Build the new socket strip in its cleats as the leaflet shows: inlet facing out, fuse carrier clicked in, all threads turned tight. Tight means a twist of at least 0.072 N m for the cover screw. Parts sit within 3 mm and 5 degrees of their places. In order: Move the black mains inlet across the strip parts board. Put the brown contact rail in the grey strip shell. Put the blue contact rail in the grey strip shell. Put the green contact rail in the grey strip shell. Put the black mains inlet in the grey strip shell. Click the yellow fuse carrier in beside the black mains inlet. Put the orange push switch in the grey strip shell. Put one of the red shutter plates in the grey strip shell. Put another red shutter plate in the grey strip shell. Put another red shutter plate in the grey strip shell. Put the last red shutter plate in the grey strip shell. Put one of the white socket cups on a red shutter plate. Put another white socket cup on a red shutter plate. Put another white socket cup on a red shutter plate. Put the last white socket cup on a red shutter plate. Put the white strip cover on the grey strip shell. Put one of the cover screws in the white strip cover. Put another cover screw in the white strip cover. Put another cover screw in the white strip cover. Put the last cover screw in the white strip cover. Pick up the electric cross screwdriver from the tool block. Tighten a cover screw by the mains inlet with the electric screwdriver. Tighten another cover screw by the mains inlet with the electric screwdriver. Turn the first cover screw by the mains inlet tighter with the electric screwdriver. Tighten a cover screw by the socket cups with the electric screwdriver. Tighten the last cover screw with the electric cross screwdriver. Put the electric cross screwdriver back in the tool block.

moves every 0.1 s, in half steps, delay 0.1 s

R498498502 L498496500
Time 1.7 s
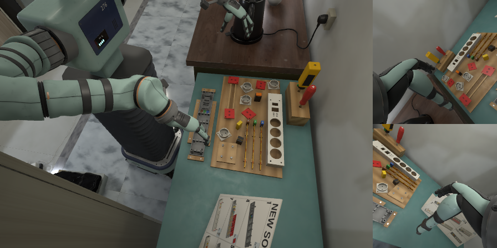C559 R491633319500600500592500462081t513490603i518589604m503590605e406557302 L534623419500600500407500538081t513510603i518411604m503411605e502601499

R498504511500494500500
R499516525500486500500
R503534544500474500500
R505550564500462500500 L498498502
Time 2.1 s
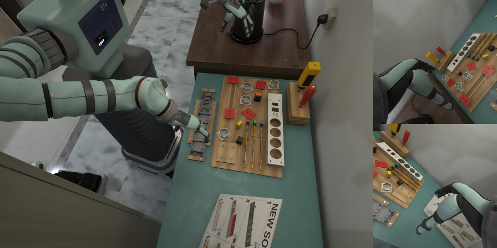C559 R491636322500600500595500469081t513490603i518589604m503590605e408558302 L534623419500600500407500538081t513510603i518411604m503411605e502601498

R505558576500456500500
R506562580500454498500
R506564580502454498500
R506564580502454500500
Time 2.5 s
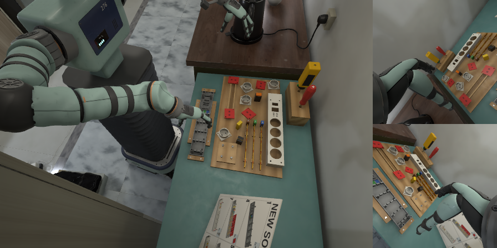C559 R493650339500600499600500502081t513490603i518589604m503590605e416565303 L535623419500600500407500538081t513510603i518411604m503411605e502601499

R506564580500452500500e560540523
R506564580500452500500e561540529
R506562578502454500500e560544533
R505560576502456498500e558540537
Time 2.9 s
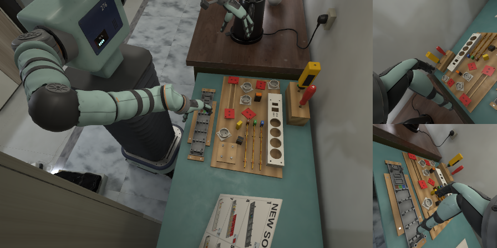C559 R495665356499600500593501537081t513490603i518589604m503590605e429574307 L535623419500600500407500538081t513510603i518411604m503411605e502601499

R503550565500462498500e553530542
R502536549500472500500e540522535
R500522531500482500500e525516523
R498512519502488500500e518506519
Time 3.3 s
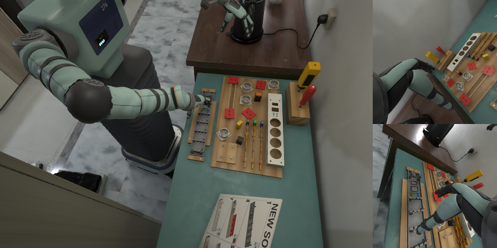C559 R496675369500600500580501560081t513490603i518589604m503590605e440581315 L535623419500600500407500538081t513510603i518411604m503411605e502601499

R498506511502494500500
R499502504
R498500500500498498500
R498498500
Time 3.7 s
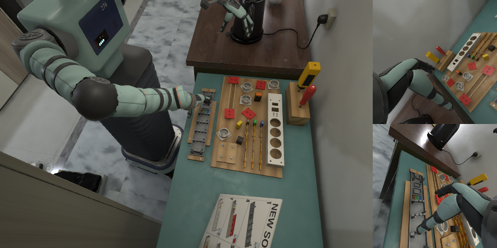C559 R496677371500600500577500563081t513490603i518589604m503590605e442582318 L535623419500600500407500538081t513510603i518411604m503411605e502601499

R496498501500500500500
hold
R498496500
hold
hold
